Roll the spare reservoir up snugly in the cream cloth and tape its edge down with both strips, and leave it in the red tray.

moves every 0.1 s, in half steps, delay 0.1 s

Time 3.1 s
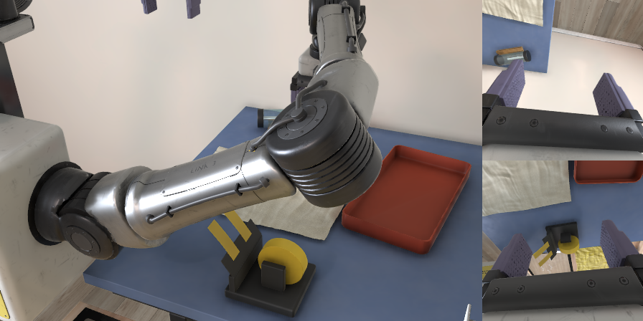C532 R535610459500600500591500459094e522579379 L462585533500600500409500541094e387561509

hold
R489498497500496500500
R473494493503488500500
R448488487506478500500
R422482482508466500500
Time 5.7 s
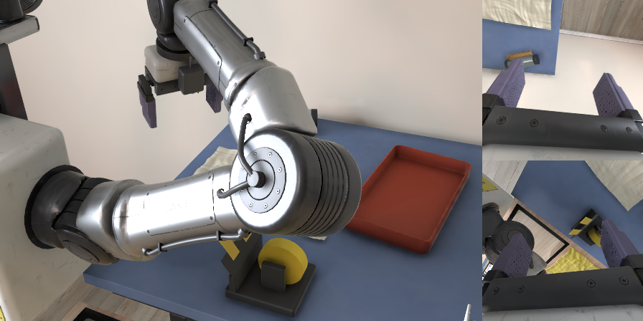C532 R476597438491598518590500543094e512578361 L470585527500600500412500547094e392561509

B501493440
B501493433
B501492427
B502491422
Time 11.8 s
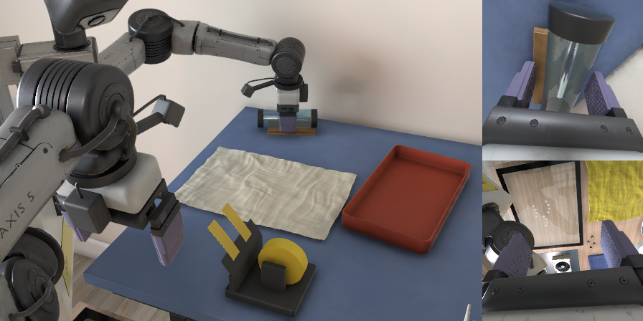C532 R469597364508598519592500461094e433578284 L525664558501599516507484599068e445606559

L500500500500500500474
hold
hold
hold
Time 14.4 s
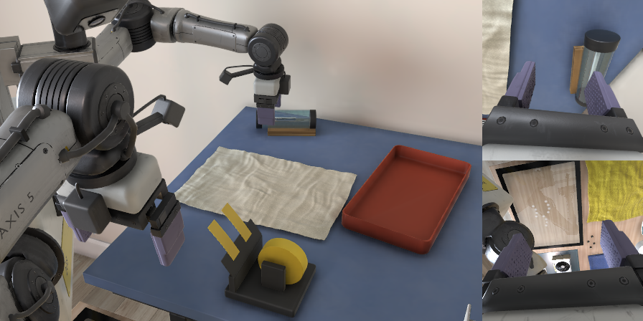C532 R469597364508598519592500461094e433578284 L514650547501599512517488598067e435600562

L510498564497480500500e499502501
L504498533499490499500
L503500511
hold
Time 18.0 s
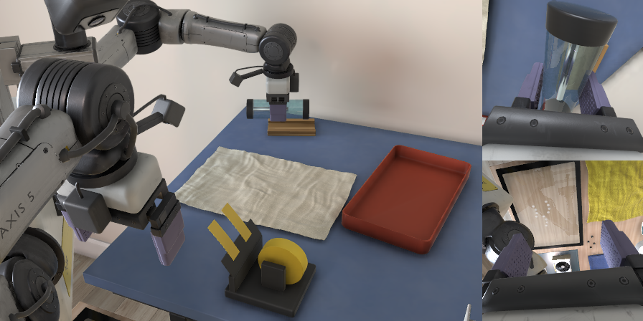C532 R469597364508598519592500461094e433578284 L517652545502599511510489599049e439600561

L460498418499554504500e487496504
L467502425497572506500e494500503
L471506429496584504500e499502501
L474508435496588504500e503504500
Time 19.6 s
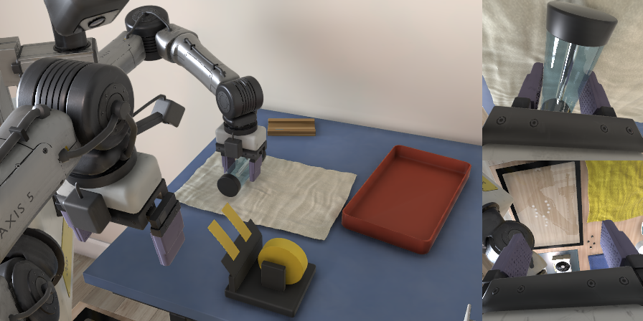C532 R469597364508598519592500461094e433578284 L496665497500600500591500458049e445604558

hold
hold
hold
L500500500500500500515
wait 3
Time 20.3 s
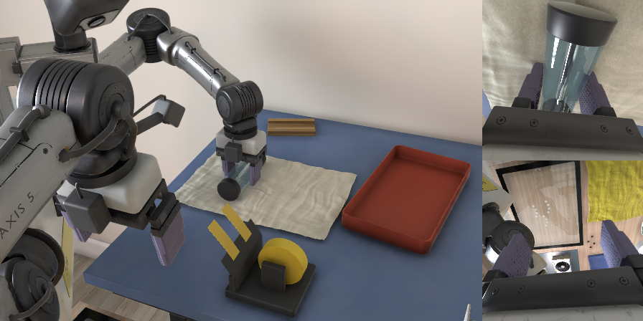C532 R469597364508598519592500461094e433578284 L496666497500600500591500458049e445605559

hold
hold
hold
hold
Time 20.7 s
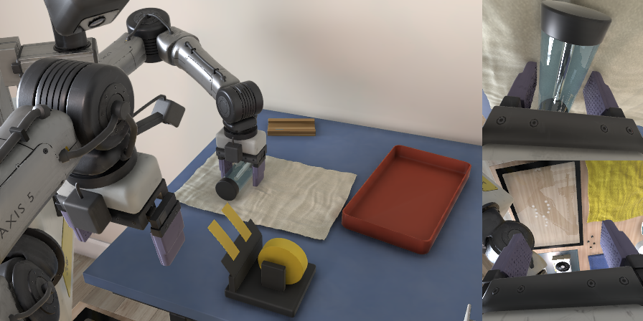C532 R469597364508598519592500461094e433578284 L496666497500600500591500458064e445605559

L500492500
L500474500
L493454504500500500464
L480438509e472470509
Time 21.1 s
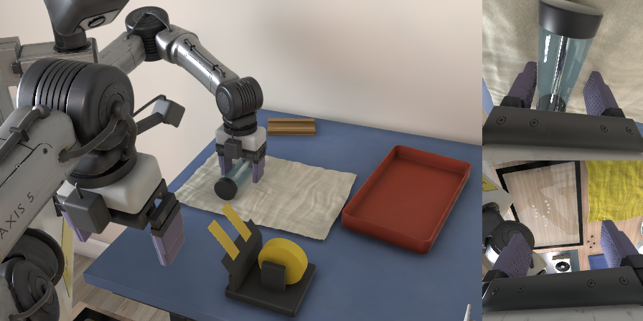C532 R469597364508598519592500461094e433578284 L496661497500600500591500458064e443603559

L456448521
L429480534
L414520539
L418544537
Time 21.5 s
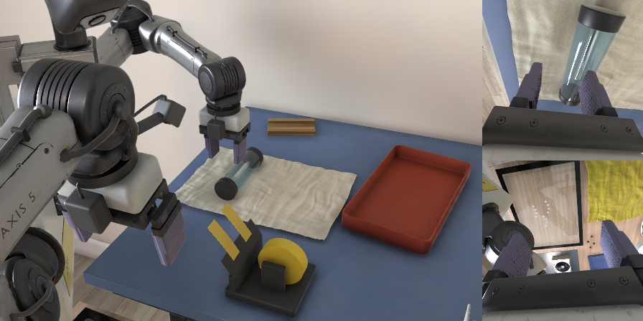C532 R469597364508598519592500461094e433578284 L483656503501600500591499458043e430603565

L441556526
L469556514
L489548506e493516504
L497534503
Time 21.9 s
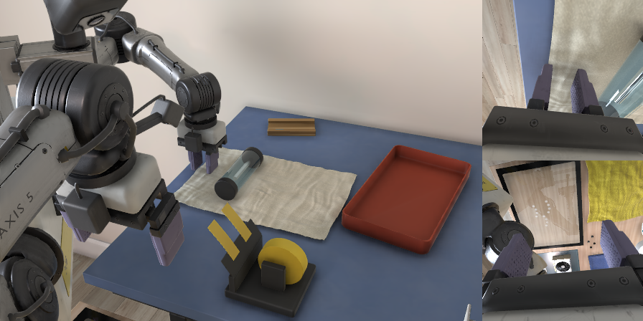C532 R469597364508598519592500461094e433578284 L475666507500600500591500458028e423609569

L499520501
hold
hold
L500506500
L500504500500500500490
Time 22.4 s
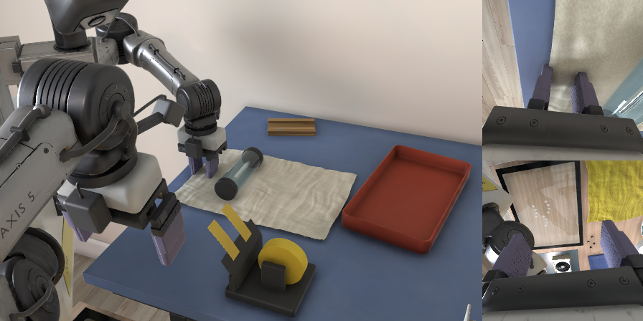C532 R469597364508598519592500461094e433578284 L475669507500600500591500458028e423610569

L500504500500500500490
L500504500500500500490
hold
hold
L499504499500500500490
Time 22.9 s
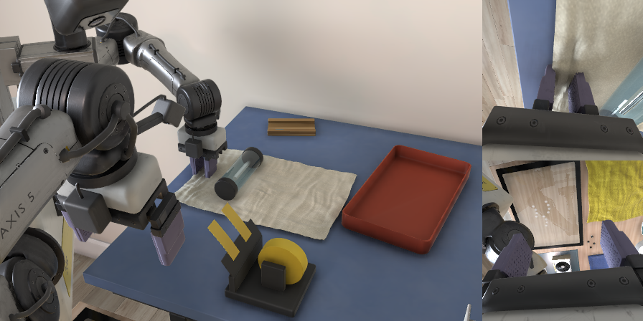C532 R469597364508598519592500461094e433578284 L475669507500600500591500458018e423610569

L499504499500500500491
L499504499500500500494
L500504500500500500495
hold
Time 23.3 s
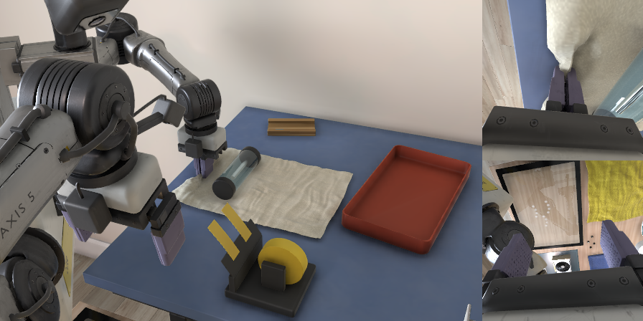C532 R469597364508598519592500461094e433578284 L475669507500600500591500458002e423610569

hold
hold
hold
hold
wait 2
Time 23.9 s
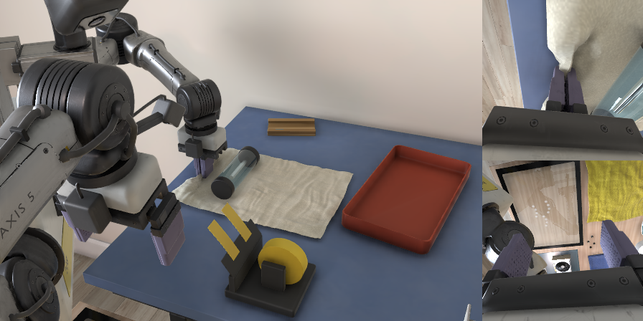C532 R469597364508598519592500461094e433578284 L475669507500600500591500458002e423610569

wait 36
L507488496
L517470491
L528452486
L537444483500500503500
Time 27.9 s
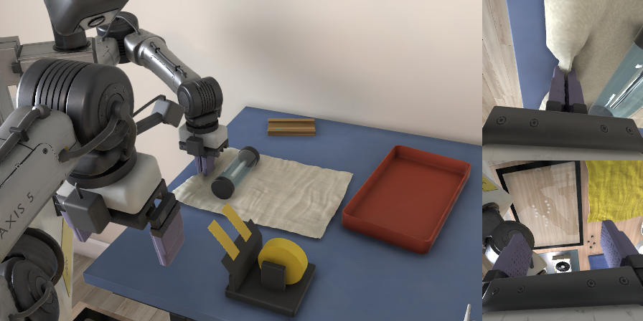C532 R469597364508598519592500461094e433578284 L477665506500600500591500458002e426607567

L544444481501500504500
L549452479503500506500
L555466473504500507500e561464464
L561476470503500508500e566468459
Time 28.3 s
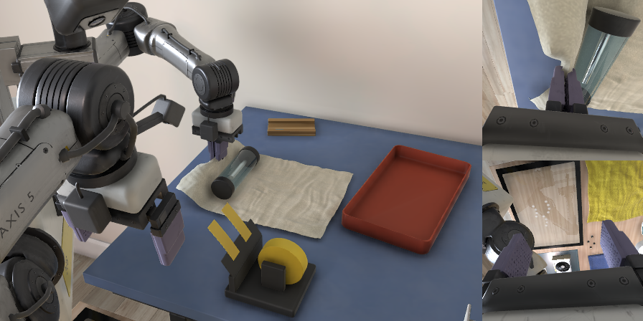C532 R469597364508598519592500461094e433578284 L486654502497600502591504458002e437600561

L564490470504500510500e569476456
L564498470504500510500
L564506470504500507500
L564510470503500506500
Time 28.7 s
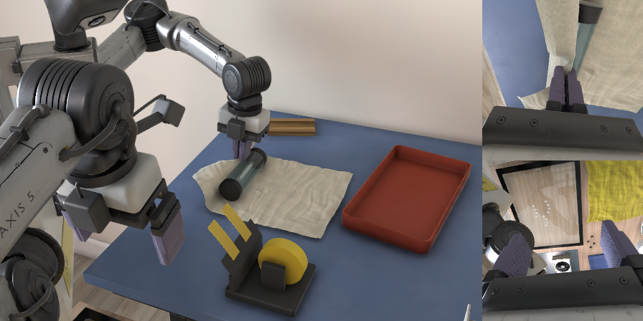C532 R469597364508598519592500461094e433578284 L498652496491599504590510458002e448597554

L564514470503500506500
L562516471503500506500
L558518473501500504500
L552520476503500503500
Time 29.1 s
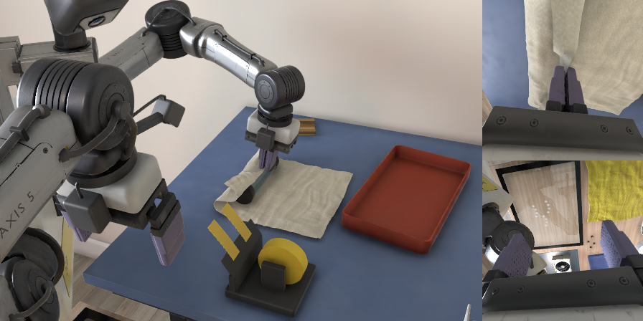C532 R469597364508598519592500461094e433578284 L511655490486599506590516458002e461598544

L541524481501500501500e535508465
L530528487
L518532493
L510532496500500500532
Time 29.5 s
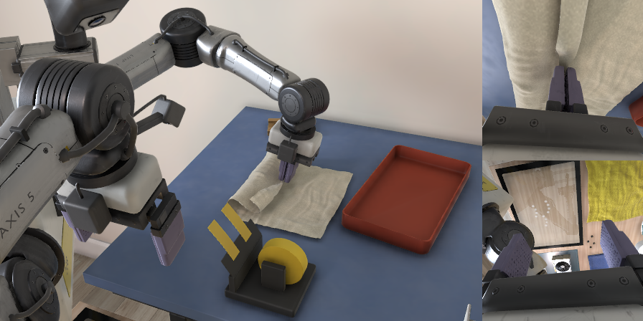C532 R469597364508598519592500461094e433578284 L521660486484598507589517459002e469601537

L503520497
hold
hold
hold
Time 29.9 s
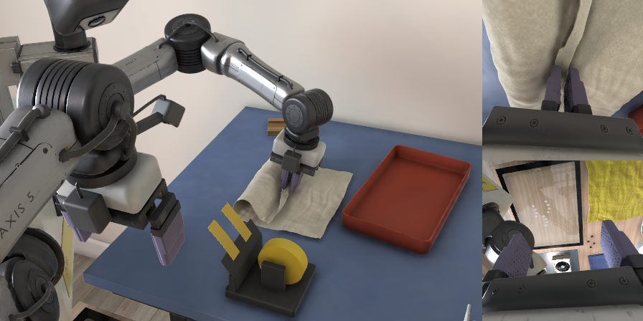C532 R469597364508598519592500461094e433578284 L521664485484598507589518459013e470603536

hold
hold
hold
L500498500500500497500
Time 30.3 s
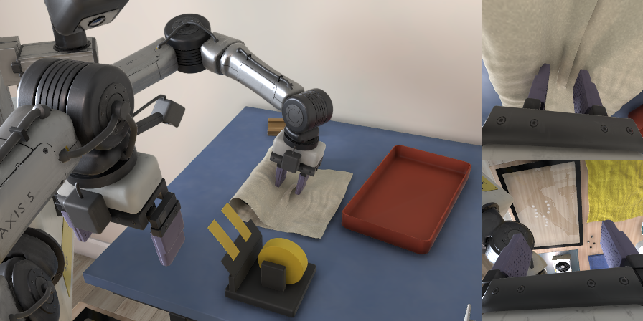C532 R469597364508598519592500461094e433578284 L521664485484598507589518459034e470603536

L501482501496500490500
L503464500491500483500
L503452500490500479500
L500454500491500480500e472478523
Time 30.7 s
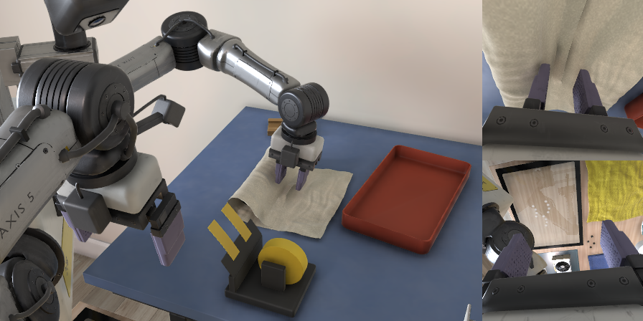C532 R469597364508598519592500461094e433578284 L522660485490599504590511458034e467601539

L500472500493500487500e482482513
L501490499497500494500e493492504
hold
hold
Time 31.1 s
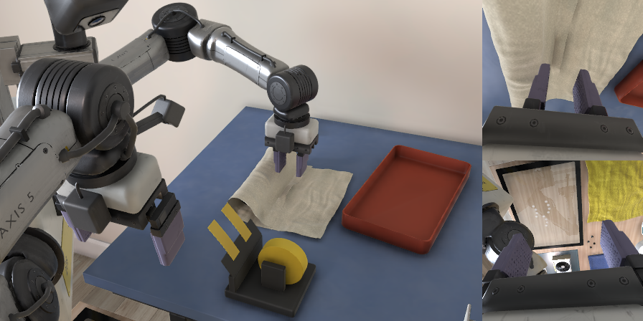C532 R469597364508598519592500461094e433578284 L522654485500600500591500458034e463598542

L493516504
L483528509
L472524514
L463508517
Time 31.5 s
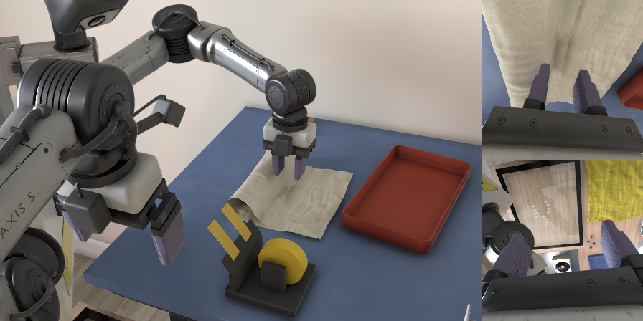C532 R469597364508598519592500461094e433578284 L520658486500600500591500458034e462600544

L458496520
L453492521
L452496523
L452498523
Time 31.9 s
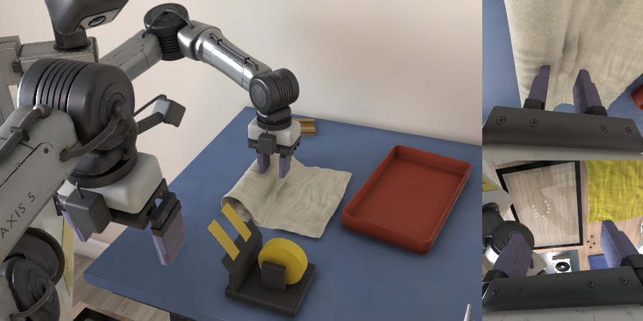C532 R469597364508598519592500461094e433578284 L511657490500600500591500458034e455600550

L456500521e465496524
L466502514
L492502503
L517502491
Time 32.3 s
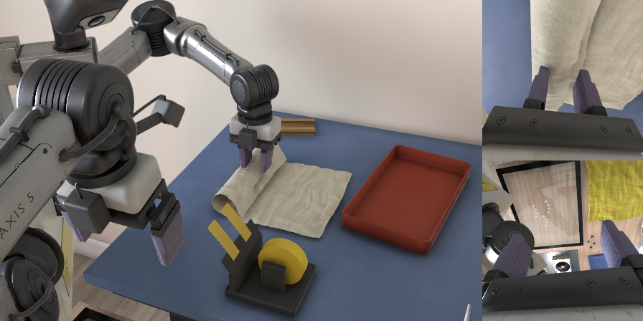C532 R469597364508598519592500461094e433578284 L503656494500600500591500458034e449599554

L535502481
L542504480
L541506481
L531506486
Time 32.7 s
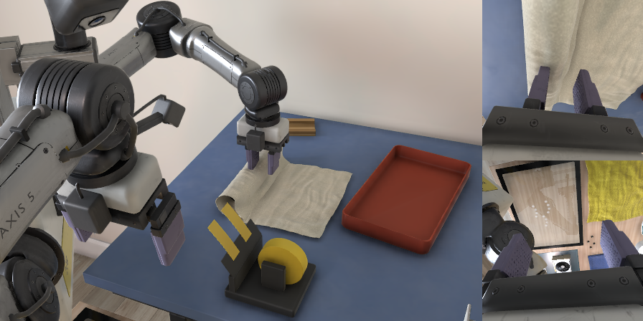C532 R469597364508598519592500461094e433578284 L509656491500600500591500458034e454599551

L513490493
L490472504
L451472524e455482528
L415488540
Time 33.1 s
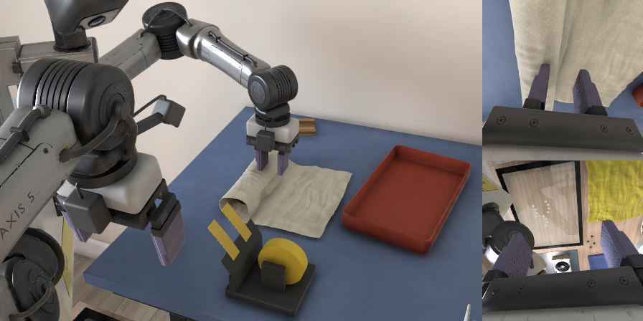C532 R469597364508598519592500461094e433578284 L511653490500600500591500458034e453598551

L396500548
L400508547
L436526530
L480542509
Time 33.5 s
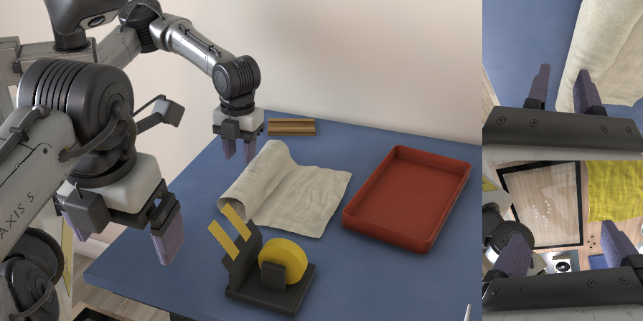C532 R468597364508598519592500461094e433578284 L491654500501600500591499458034e437601561

L524528487e527502487
L552500476
L568488469
L572492467
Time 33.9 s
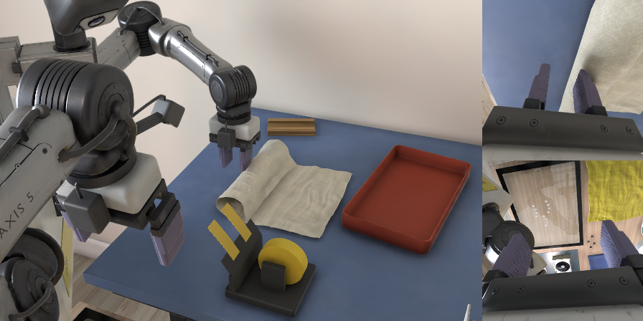C532 R469597364508598519592500461094e433578284 L497657497500600500591500458034e445600557

L575496464
L578498464
L578502464e563498447
L576502463e561498445
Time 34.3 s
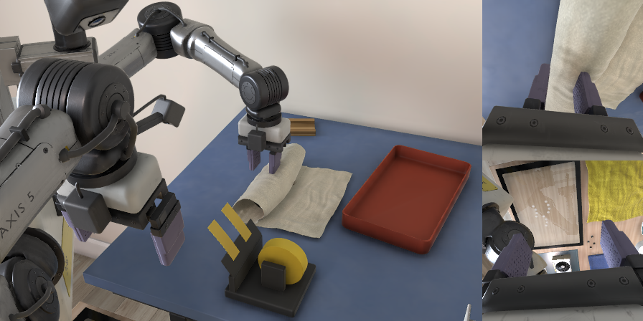C532 R469597364508598519592500461094e433578284 L512656490500600500591500458034e458599547

L576502463e556498443
L573500466
L558504473
L540502480
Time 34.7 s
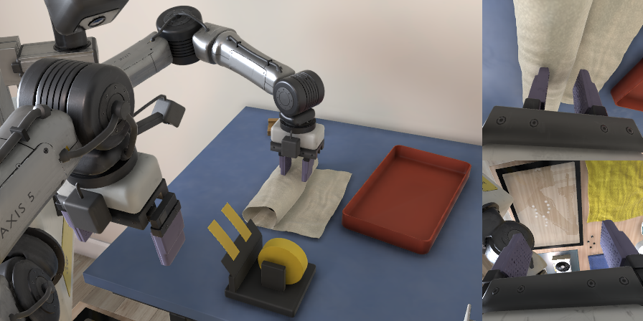C532 R469597364508598519592500461094e433578284 L526656483500600500591500458034e467599538

L517486491
L497472503
L460474520
L428488536
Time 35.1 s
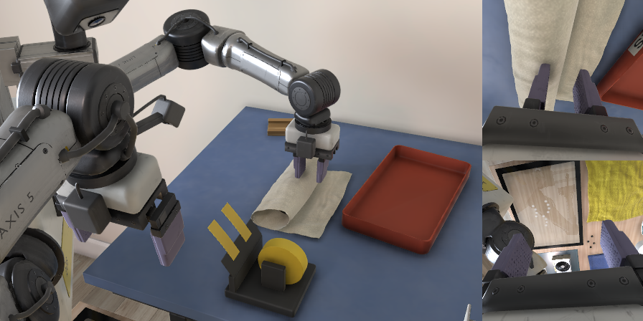C532 R469597364508598519592500461094e433578284 L530653481500600500591500458034e468599536

L410500543e435490565
L410504543e434492561
L428504533
L452502523
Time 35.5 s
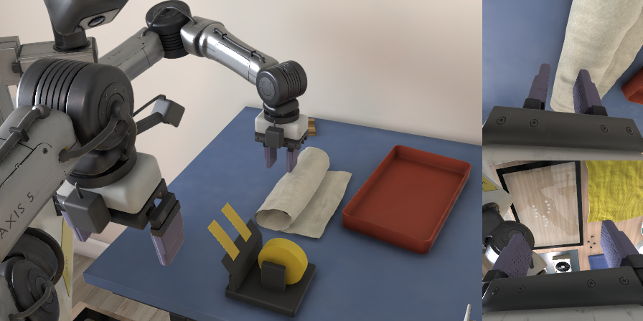C532 R468597364508598519592500461094e433578284 L513653490501600500591499458034e455597549

L476500510
hold
L500500500
hold
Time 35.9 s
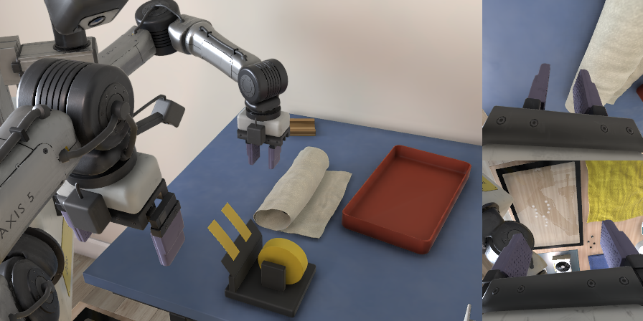C532 R469597364508598519592500461094e433578284 L508653491500600500591500458034e453598551

hold
hold
L510516496
L523532489500502500500
L538532481
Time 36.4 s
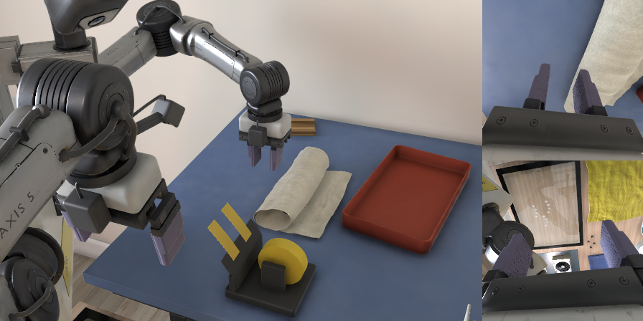C532 R469597364508598519592500461094e433578284 L510656491500600500591500457034e455599550

L551518477
L558502473e544498459
L564492470e545492452
L569490467
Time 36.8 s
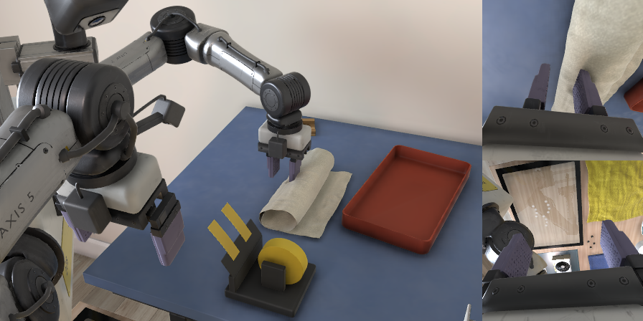C532 R469597364508598519592500461094e433578284 L522657485500600500590500457034e464600542

L569494467
L556500471
L541500479
L520488489
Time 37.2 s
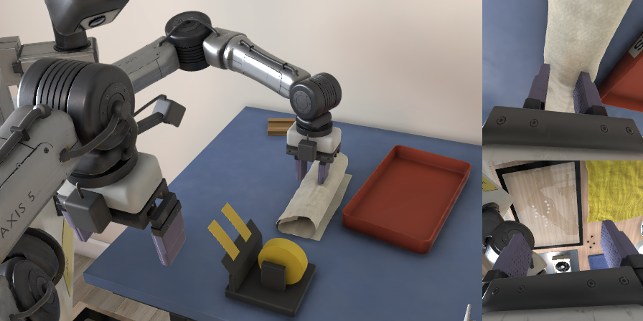C532 R469597364508598519592500461094e433578284 L534656479500600500590500457034e472601532

L504476499497500494540
L496474504490500479500
L493482507483500463500e452492557
L492490506480500458500
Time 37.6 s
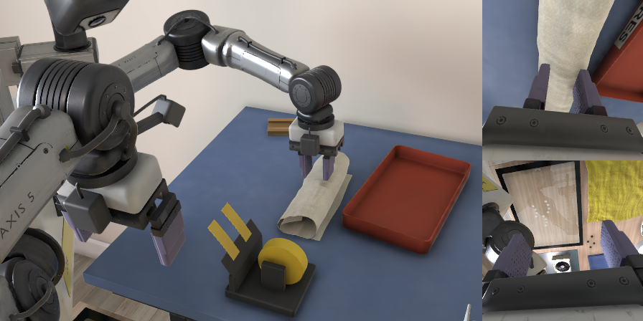C532 R469597364508598519592500461094e433578284 L534652479514599494589485458034e468599537

L492496503483500463500
L494498500489500477500
hold
hold
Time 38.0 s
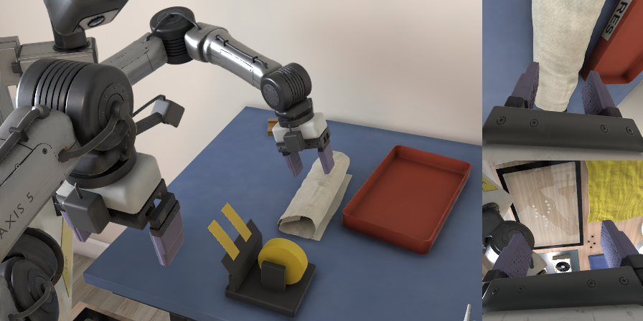C532 R468597364508598519592500461094e433578284 L533651480531594485585466460063e462601544

hold
hold
hold
L516500493501500501460
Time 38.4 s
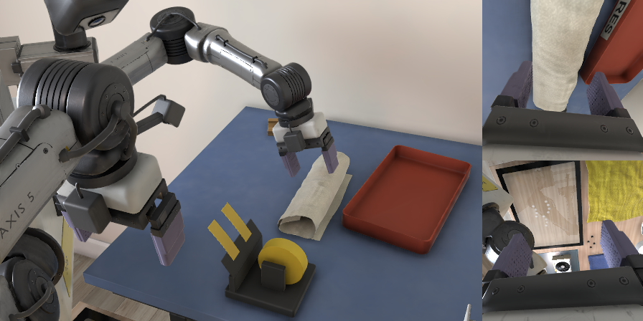C532 R469597364508598519592500461094e433578284 L533651480531594485585466460074e462601545

L537500483501500504500
L559500471503500506500
L571500466504498507500
L564512470504498507500
